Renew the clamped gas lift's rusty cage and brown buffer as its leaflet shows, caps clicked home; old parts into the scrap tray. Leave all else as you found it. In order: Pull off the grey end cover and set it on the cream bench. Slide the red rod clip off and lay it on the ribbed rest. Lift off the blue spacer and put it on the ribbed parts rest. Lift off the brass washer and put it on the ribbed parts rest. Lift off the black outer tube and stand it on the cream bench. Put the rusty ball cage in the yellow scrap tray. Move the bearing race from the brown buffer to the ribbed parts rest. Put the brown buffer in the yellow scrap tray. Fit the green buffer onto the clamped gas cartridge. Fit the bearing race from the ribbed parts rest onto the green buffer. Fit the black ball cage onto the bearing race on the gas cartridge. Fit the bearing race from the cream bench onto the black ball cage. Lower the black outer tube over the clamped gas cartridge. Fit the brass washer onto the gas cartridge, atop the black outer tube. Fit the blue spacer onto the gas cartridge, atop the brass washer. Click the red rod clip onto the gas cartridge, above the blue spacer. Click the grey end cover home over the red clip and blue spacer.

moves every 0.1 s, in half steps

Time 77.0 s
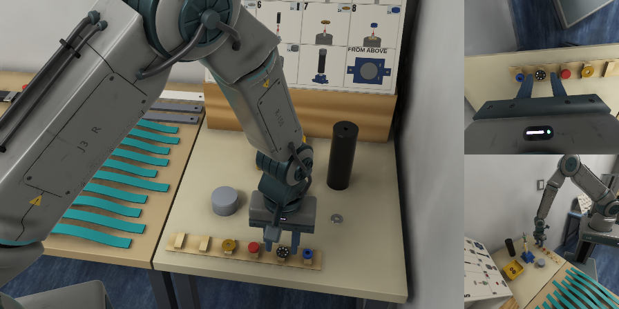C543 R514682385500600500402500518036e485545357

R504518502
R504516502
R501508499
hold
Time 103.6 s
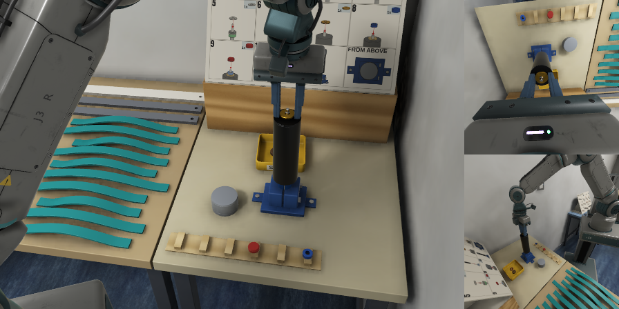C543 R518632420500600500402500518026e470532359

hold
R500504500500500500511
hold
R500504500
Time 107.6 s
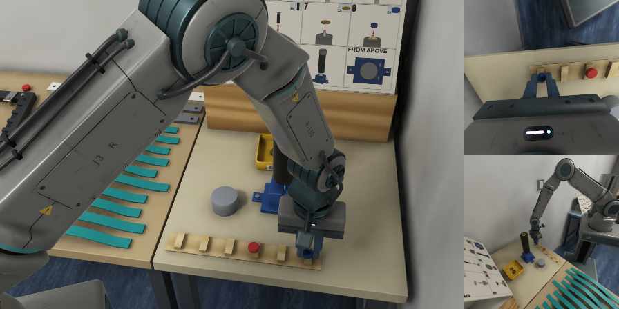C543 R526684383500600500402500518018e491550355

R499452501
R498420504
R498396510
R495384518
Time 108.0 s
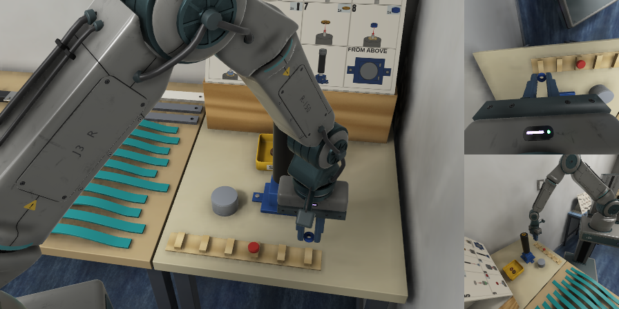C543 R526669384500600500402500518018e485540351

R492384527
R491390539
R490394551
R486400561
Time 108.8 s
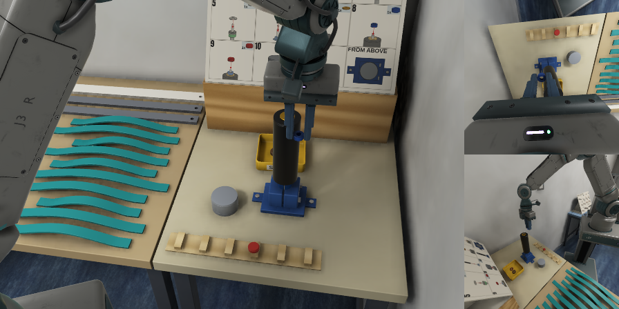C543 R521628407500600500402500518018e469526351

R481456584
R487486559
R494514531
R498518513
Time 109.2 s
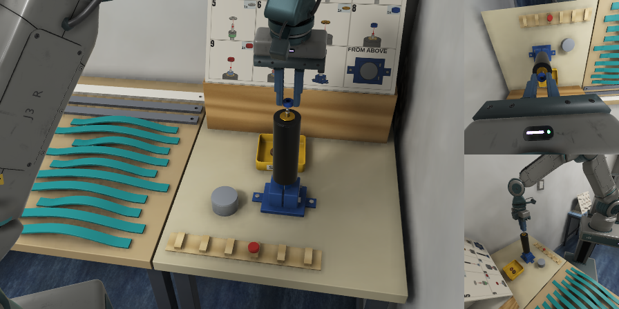C543 R518624420500600500402500518018e468530357

hold
hold
hold
R500508497
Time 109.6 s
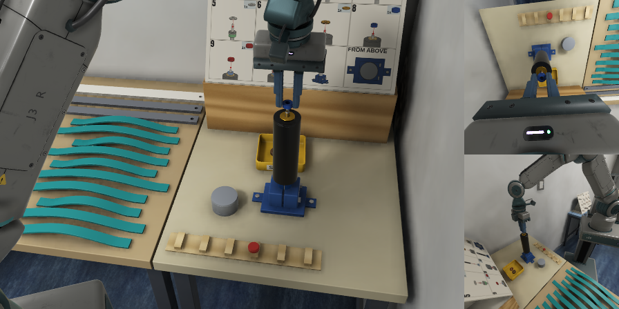C543 R518625421500600500402500518018e468530358

R500516497e509504497
R500522497
R500520500
R499512501
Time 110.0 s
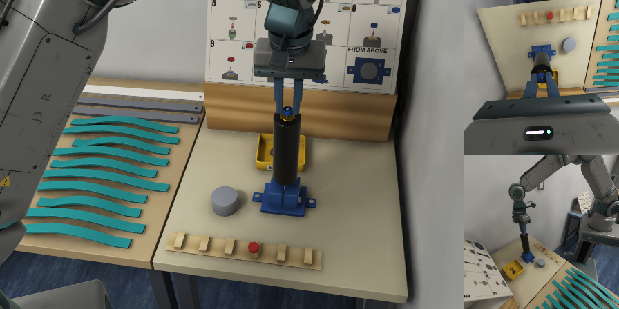C543 R518629420500600500402500518018e470531358

hold
R500500500
hold
R500502500
R500504500
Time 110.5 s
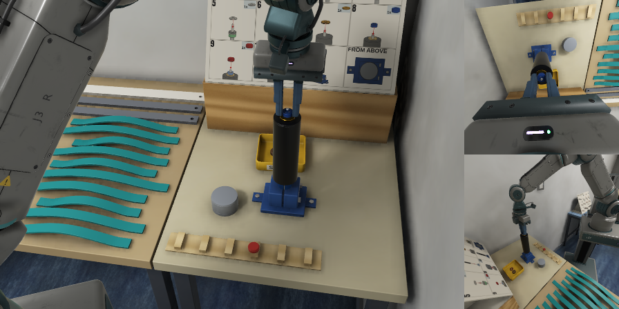C543 R518630420500600500402500518018e470531358

R500508500
hold
R500504500500500500513
hold
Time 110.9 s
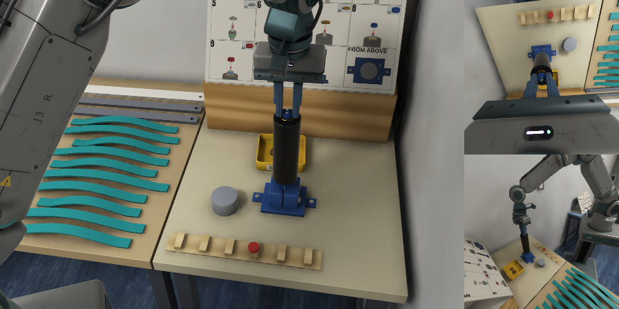C543 R518631420500600500402500518030e470532359

hold
hold
R500496500
R500480500
R497464497
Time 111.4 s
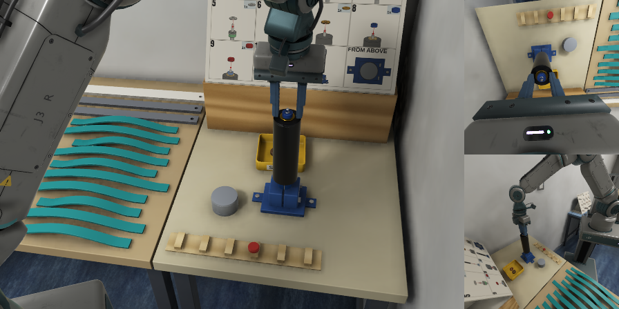C543 R518630420500600500402500518031e470531358

R489466480
R480484461
R467510437
R459530423500500500503
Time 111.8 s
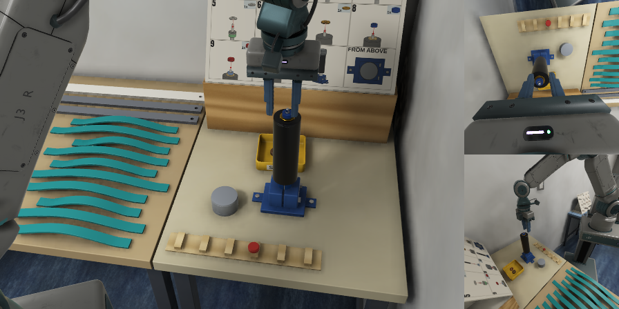C543 R515626413500600500402500518031e466525353

R458550418
R462564426
R468576434
R470584443
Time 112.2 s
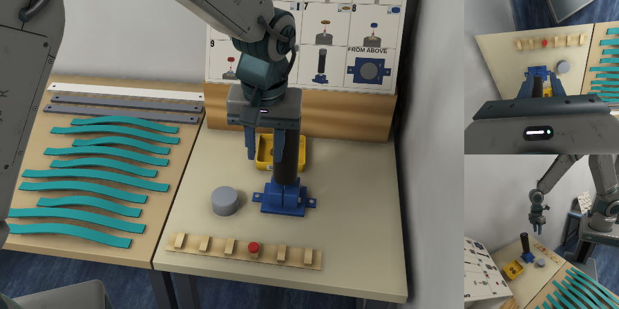C543 R507639398500600500402500518034e463521348

R476592454
R480598464
R486602474
R489602480
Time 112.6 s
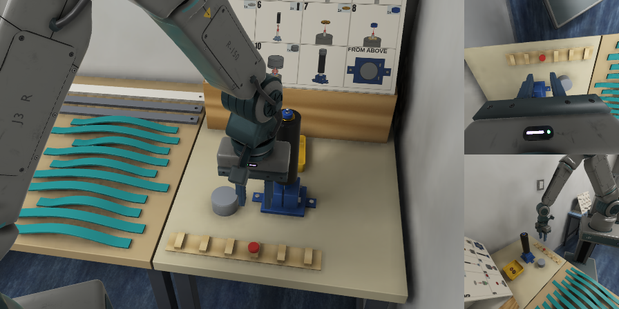C543 R502658390500600500402500518034e469527352

R493602487
R495598491
R499576496
R501552499
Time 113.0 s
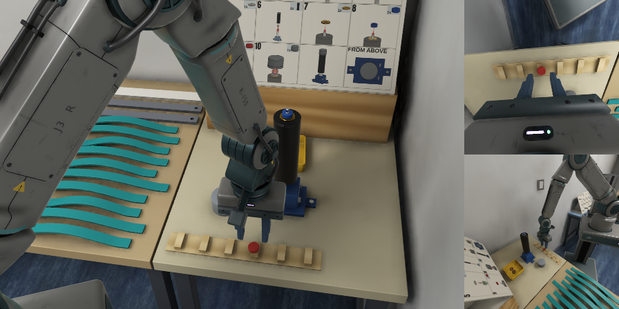C543 R501678388500600500402500518034e477539360

R500524500
hold
R500500500
hold
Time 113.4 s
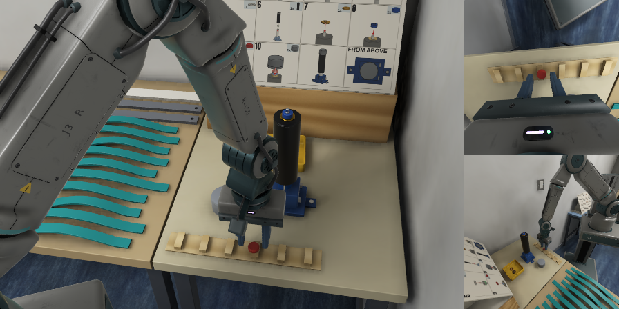C543 R501681388500600500402500518034e479541362

R500504500
R500516500
R500528500
R500524500
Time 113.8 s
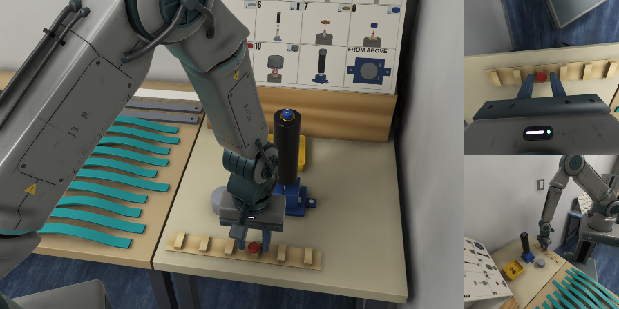C543 R501685388500600500402500518034e480543363

hold
hold
R500498500500500500466
hold
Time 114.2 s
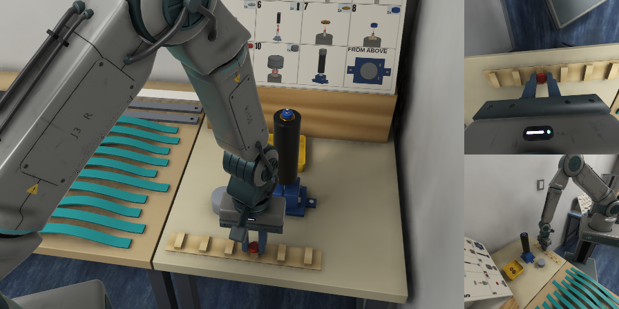C543 R501685388500600500402500518021e480544364

hold
hold
R500496500
R500478500
R500452500
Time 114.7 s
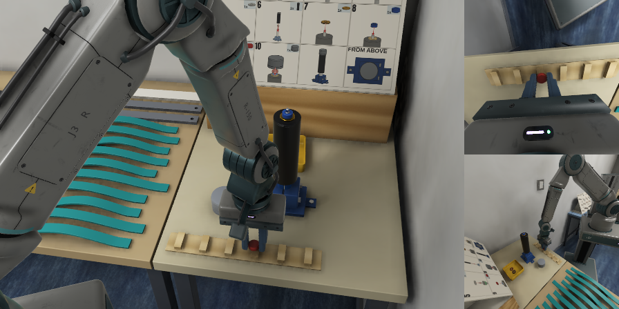C543 R502682388500600500402500518021e480543363

R503418506
R505396511
R509386519
R512386524
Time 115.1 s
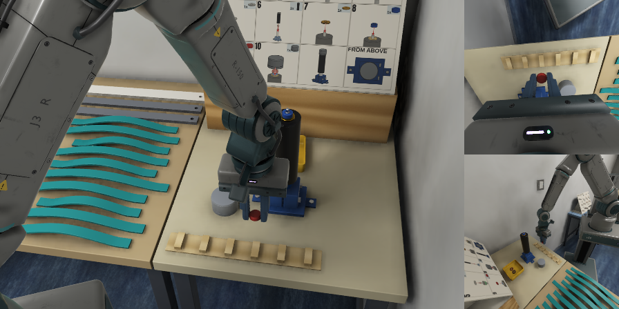C543 R503661390500600500402500518021e472531355

R518388536
R524394546
R530400557
R534406564
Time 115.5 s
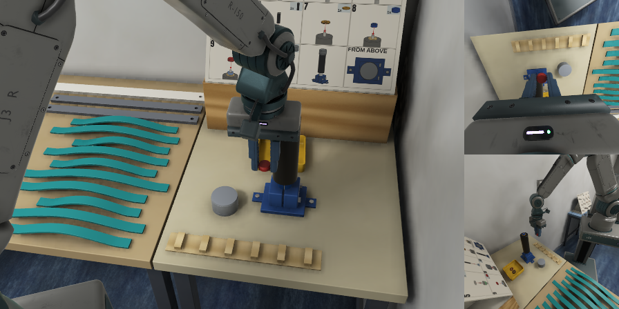C543 R508640400500600500402500518021e465523350

R537414570e503504506
R539420576
R539436576
R534454570
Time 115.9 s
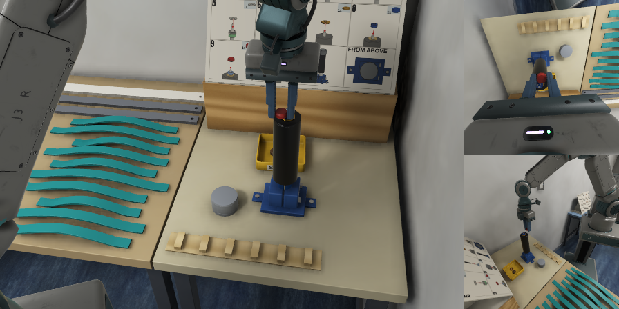C543 R516625415500600500402500518021e466526353

R523488547
R515516524
R505520509
hold
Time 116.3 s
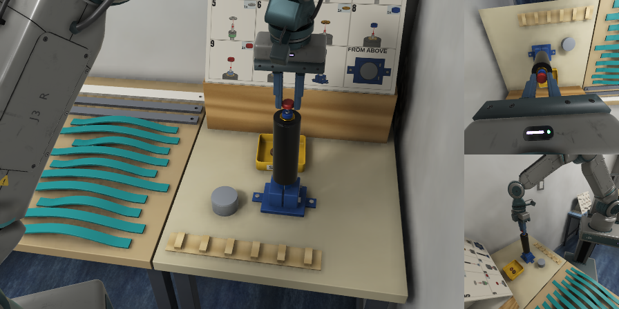C543 R518626420500600500402500518021e469530358

hold
hold
R500504500
R500508500
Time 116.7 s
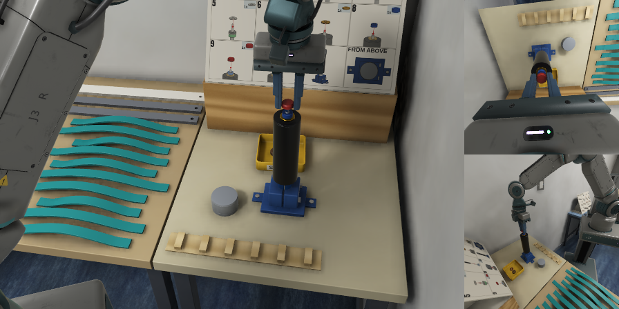C543 R518626420500600500402500518021e469530358

R499514499
R499516499
R500512500
hold
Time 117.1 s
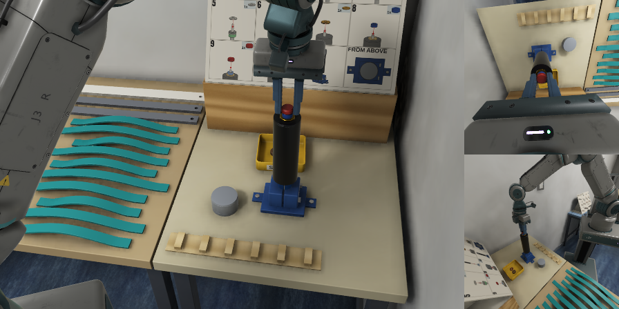C543 R518629420500600500402500518021e470531358

R500502500
hold
R500504500
R500514500
R500524500
R500524500
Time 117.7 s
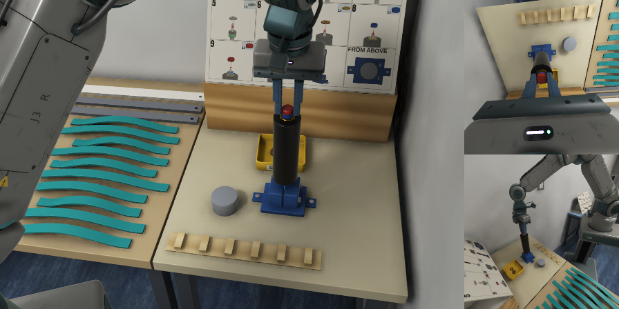C543 R518629420500600501402500518021e470531358

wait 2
R500508500
R500496500
R500494500
hold
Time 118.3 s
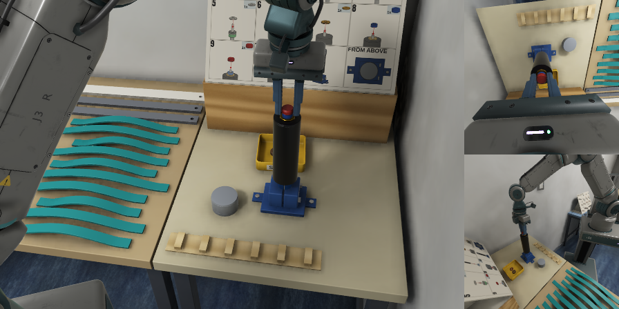C543 R518629420500600500402500518021e470531358

hold
R500494500500500500513
hold
hold
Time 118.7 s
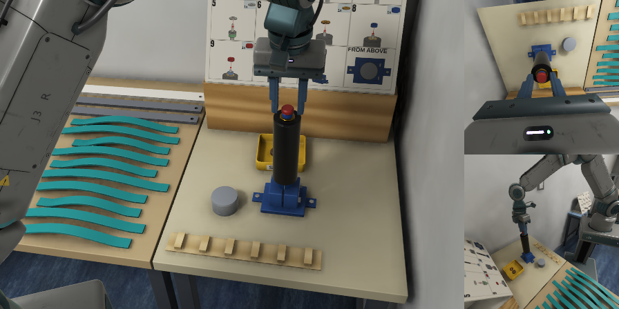C543 R518628420500600500402500518034e470531358

hold
R500494500
R499482499
R483472497500500500509
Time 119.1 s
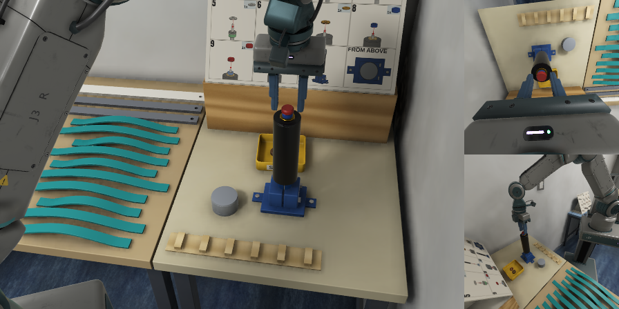C543 R518626420500600500402500518034e469530358

R456474495
R425490494500500500518
R404512492
R401542492500500500513
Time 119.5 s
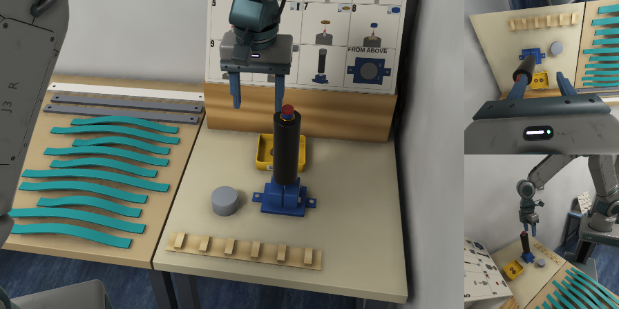C543 R502626419500600500402500518073e461524355

R415574492
R436598494
R455610496
R469614496
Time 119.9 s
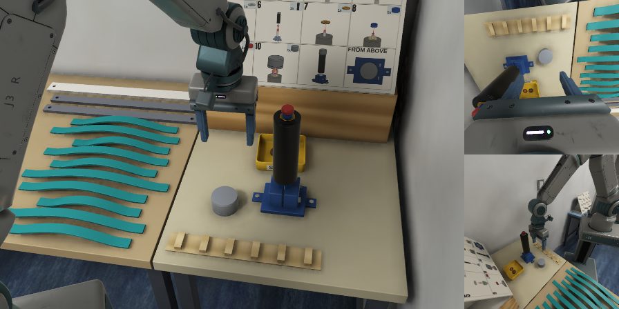C543 R490646418500600500402500518074e459526360

R477616497
R484618498
R492618500
R496604498
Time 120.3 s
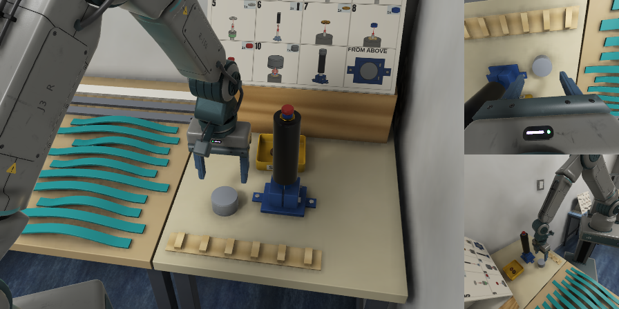C543 R487670417500600500402500518074e464537371

R497578500
R499544501
R500518500
hold
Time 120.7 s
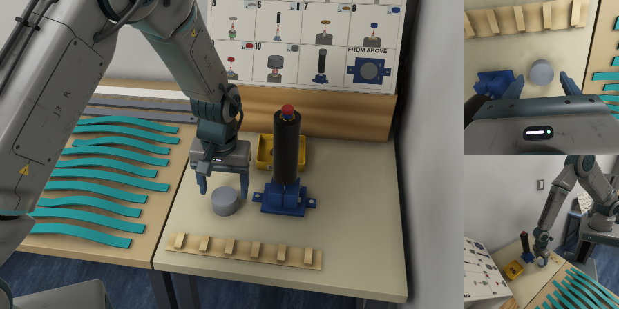C543 R487678417500600500402500518074e466545376

R500500500
hold
R500508500500500500497
R500522500
R501534501500500500496
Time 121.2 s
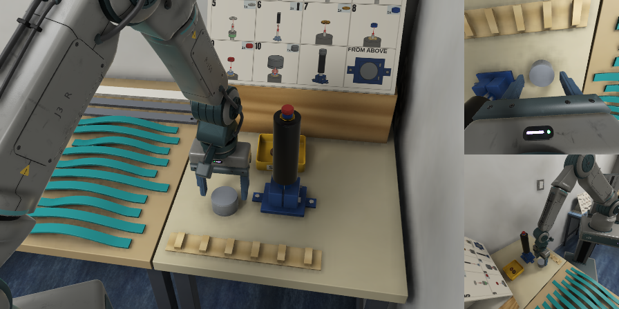C543 R487680417500600500402500518074e467546377

R500538503
R500528500
hold
R500502500
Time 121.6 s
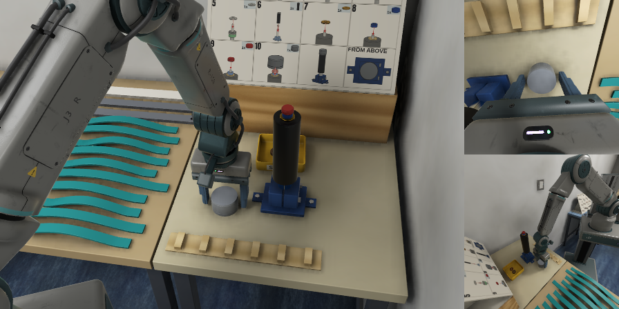C543 R487686418500600500402500518070e468550379

hold
R500500500500500500460
R500500500500500500460
R500500500500500500490
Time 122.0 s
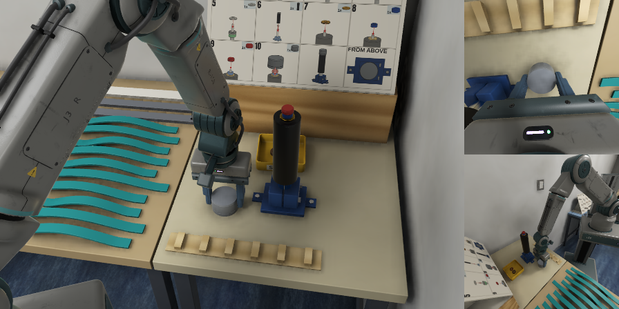C543 R487686418500600500402500518055e468550379

R500500500500500500490
R500488500500500500490
R500466500
R500436500e492456469
R501408499497500500500
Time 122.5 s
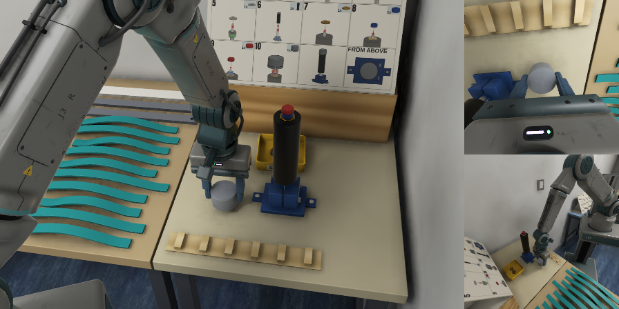C543 R487679418500600500402500518055e467545376

R504392499
R506384500496500501500
R511384500496500501500
R516386502496500501500
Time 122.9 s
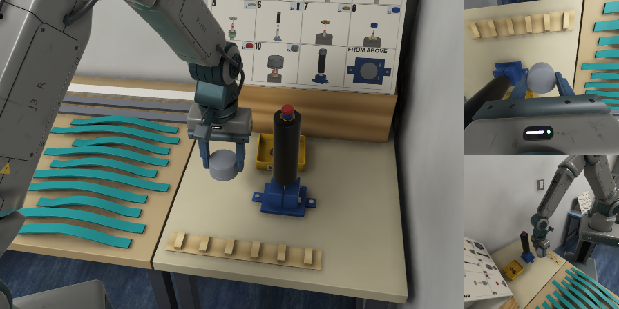C543 R489656418500600498402500518055e462532366

R521388502
R527388502496500501500
R537392504
R549398505496500501500
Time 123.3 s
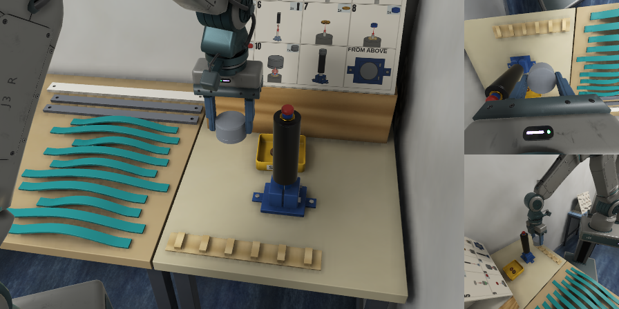C543 R494634418499600496402500518055e458525358

R568414507
R586432509497500500500
R593462511497500500500
R589490512497500500500
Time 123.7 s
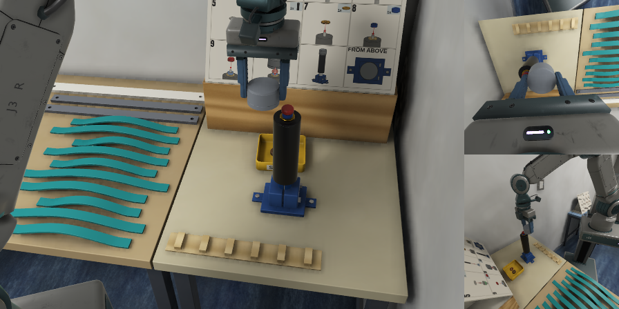C543 R510619420499600494402500518055e463527358

R563522508497500500500
R532548505
R507548502
R499528499
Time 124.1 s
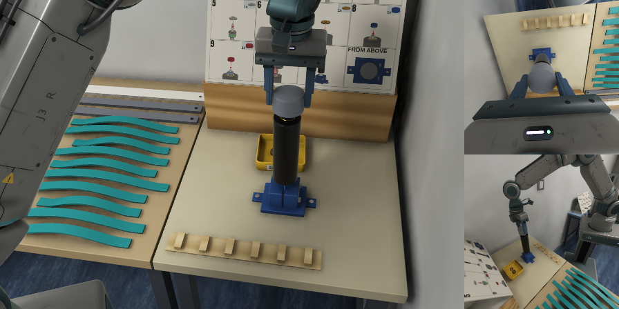C543 R519626421498600492402500518055e469534362

hold
hold
hold
R500506500
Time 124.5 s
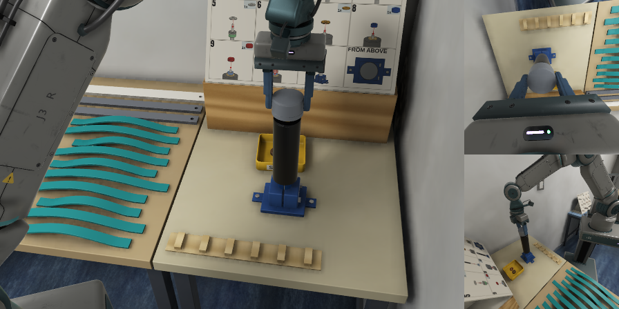C543 R518627421499600492402500518055e469534362

R499512499
R500512497
R499506496
R499504493503500500500
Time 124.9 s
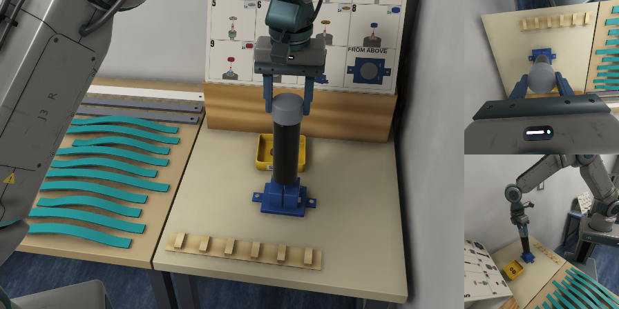C543 R518629421499600493402500518055e470534362

R499504493507500499500
R500504497509500497500
R500504500509500497500
R500502500507500499500
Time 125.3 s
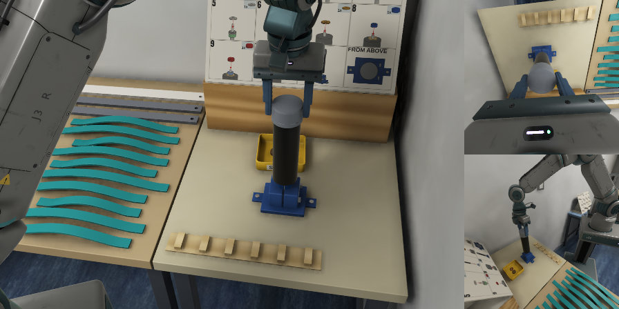C543 R518630420500600499402500518055e469532360

hold
hold
hold
R500508500
R500516500
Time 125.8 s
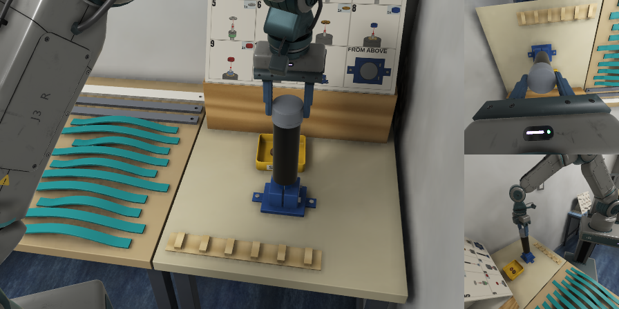C543 R518630420500600500402500518055e469531359

R500522500
R500522500
R500524500
hold
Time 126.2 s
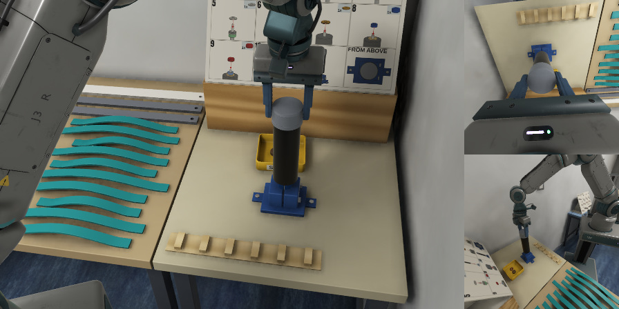C543 R518631420501600501402500518055e470532359

hold
R499508499
R499496499
R499494499
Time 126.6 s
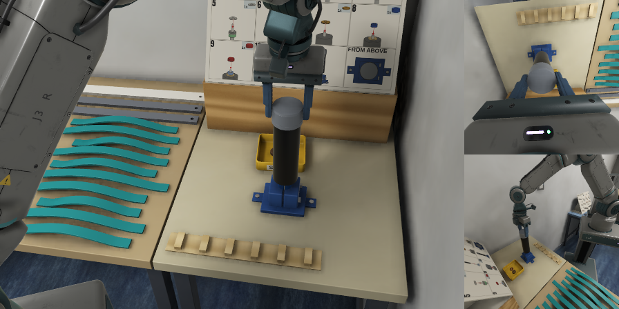C543 R518631420500600500402500518055e469532359

hold
hold
R499494499500500500515
hold
hold
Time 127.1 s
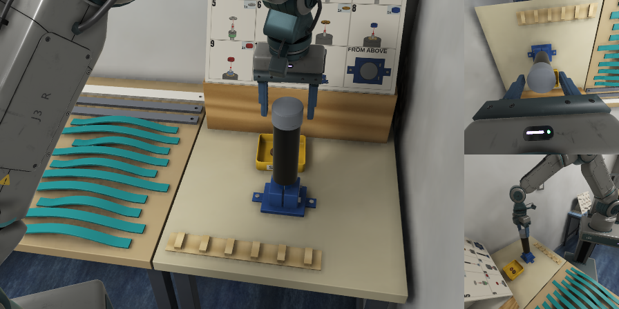C543 R518631420500600501402500518070e469531359

hold
R501492501
R500474500e502494490
R499448496500500500504
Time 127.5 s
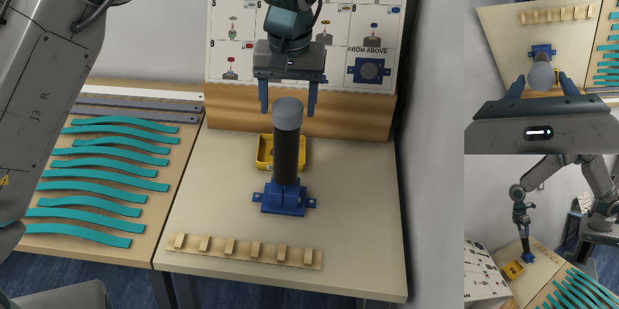C543 R518628420500600500402500518070e469531358

R499424487
R495414472500500500527
R490422452
R490442443499500501510
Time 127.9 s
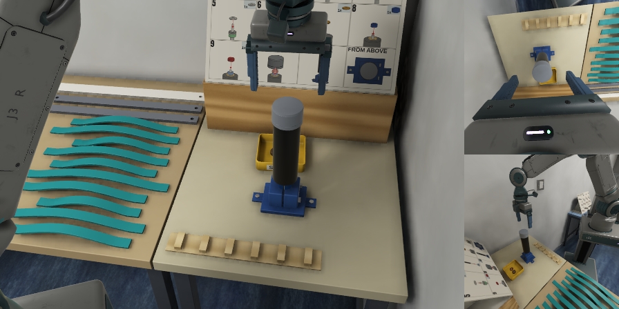C543 R517613415501600501402500518100e464524351

R491460453
R495478472
R497490489500500500500
R500498497
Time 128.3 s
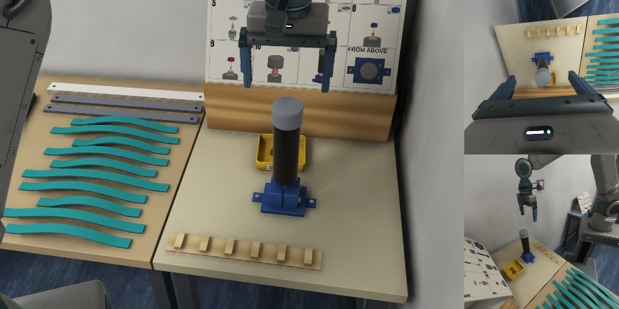C543 R516607408500600500402500518110e461519346

hold
hold
hold
hold
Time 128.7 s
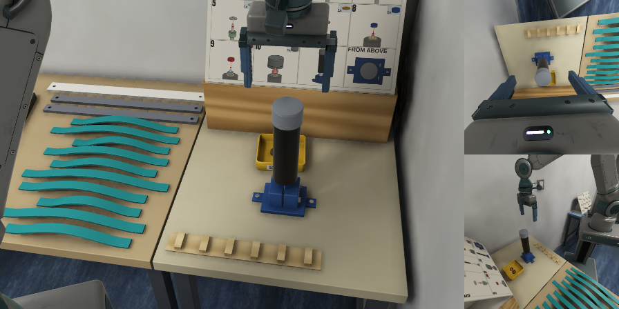C543 R516607408500600500402500518110e461519346

hold
hold
hold
hold
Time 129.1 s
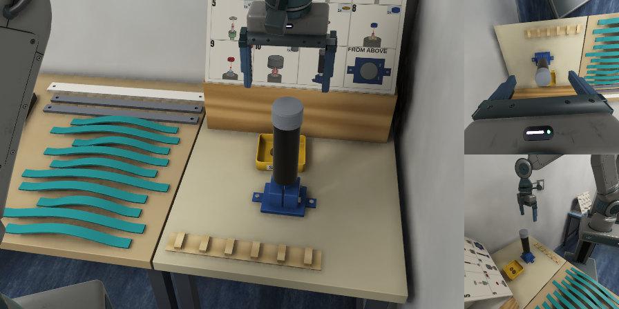C543 R516607408500600500402500518110e461519346

done
